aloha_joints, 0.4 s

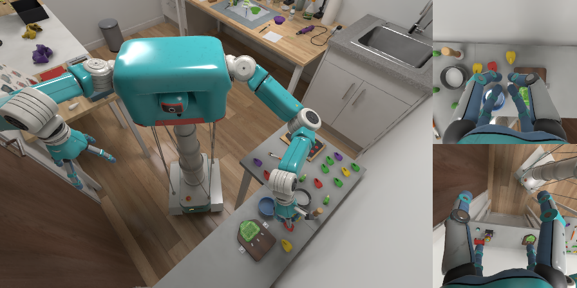R joints 91 60 -49 101 109 -114 -23, 411 -232 439, 0 0 -100, 0 100 0, 126, tips 0 -73 123, 72 0 123, 0 72 123, -72 0 123. L joints 48 54 -41 92 -133 92 29, 557 391 170, 33 25 -91, 94 -16 30, 18, tips 0 16 123, 16 0 123, 0 -16 123, -16 0 123. Torso joints 559. Base. Camera 726 108 965, -55 5 -83, 8 100 1
[0.838, 0.948, -0.711, 1.609, -2.326, 1.598, 0.512, 0.14, 0.000, 0.016, 0.123, 0.016, 0.000, 0.123, 0.000, -0.016, 0.123, -0.016, 0.000, 0.123, 1.583, 1.055, -0.859, 1.770, 1.903, -1.998, -0.406, 1.00, 0.000, -0.073, 0.123, 0.072, 0.000, 0.123, 0.000, 0.072, 0.123, -0.072, 0.000, 0.123, 0.559, 0.000, 0.000, 0.000]

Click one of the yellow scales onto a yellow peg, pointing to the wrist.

[0.834, 0.931, -0.724, 1.586, -2.343, 1.576, 0.513, 0.15, 0.000, 0.016, 0.123, 0.017, 0.000, 0.123, 0.000, -0.016, 0.123, -0.017, 0.000, 0.123, 1.582, 1.056, -0.859, 1.772, 1.903, -1.997, -0.405, 1.00, 0.000, -0.073, 0.123, 0.072, 0.000, 0.123, 0.000, 0.072, 0.123, -0.072, 0.000, 0.123, 0.559, 0.000, 0.000, 0.000]
